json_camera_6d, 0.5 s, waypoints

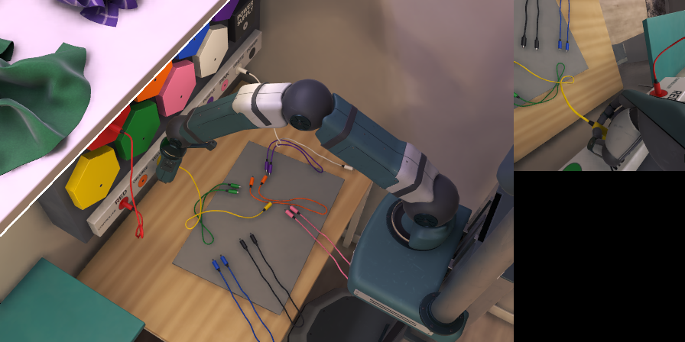R -239 -21 1457, -15 -18 97, -41 91 10, 1, tips 18 35 106, 19 57 107, 6 45 63. Base. Camera 1493, 1 -55 -83
{"arm": {"position": [-0.239, -0.021, 1.457], "rotation": [0.900, 0.381, 0.210, -0.408, 0.907, 0.103], "gripper": 0.001, "thumb": [0.018, 0.035, 0.106], "index": [0.019, 0.057, 0.107], "middle": [0.006, 0.045, 0.063]}, "base": [0.000, 0.000, 0.000]}

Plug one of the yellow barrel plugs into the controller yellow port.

{"arm": {"position": [-0.243, -0.024, 1.459], "rotation": [0.911, 0.361, 0.202, -0.386, 0.916, 0.106], "gripper": 0.000, "thumb": [0.018, 0.041, 0.104], "index": [0.020, 0.049, 0.102], "middle": [0.006, 0.045, 0.063]}, "base": [0.000, 0.000, 0.000]}
